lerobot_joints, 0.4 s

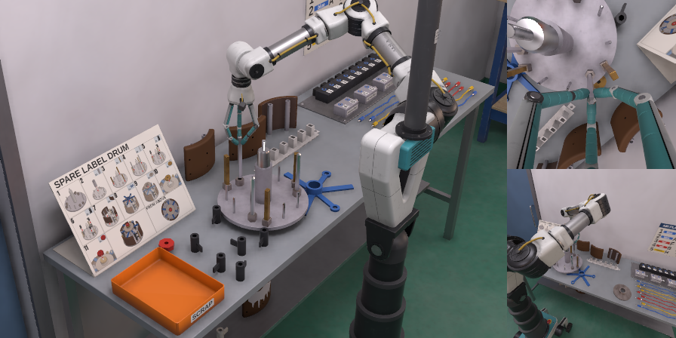R joints 117 25 -119 100 110 -69 53, 598 -72 209, 2 2 -100, 98 22 2, 6, tips 0 -10 198, 8 5 200, -8 5 199. Torso joints 399. Base. Camera -708 1463 1463, 52 -64 -56, -77 -63 1
{"j1.pos": 116.8, "j2.pos": 25.1, "j3.pos": -119.2, "j4.pos": 99.8, "j5.pos": 110.4, "j6.pos": -68.7, "j7.pos": 52.6, "grip.pos": 3, "thumb_x.pos": 0.0, "thumb_y.pos": -9.6, "thumb_z.pos": 198.4, "index_x.pos": 7.9, "index_y.pos": 4.6, "index_z.pos": 199.5, "middle_x.pos": -8.0, "middle_y.pos": 4.6, "middle_z.pos": 199.1, "t1.pos": 399.2, "forward.pos": 0.0, "left.pos": 0.0, "turn_left.pos": 0.0}

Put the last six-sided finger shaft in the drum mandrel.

{"j1.pos": 115.9, "j2.pos": 25.2, "j3.pos": -119.7, "j4.pos": 100.3, "j5.pos": 109.0, "j6.pos": -67.5, "j7.pos": 53.2, "grip.pos": 13, "thumb_x.pos": 0.0, "thumb_y.pos": 10.4, "thumb_z.pos": 190.3, "index_x.pos": -19.6, "index_y.pos": -11.3, "index_z.pos": 185.0, "middle_x.pos": 18.8, "middle_y.pos": -11.1, "middle_z.pos": 184.4, "t1.pos": 399.2, "forward.pos": 0.0, "left.pos": 0.1, "turn_left.pos": 0.0}
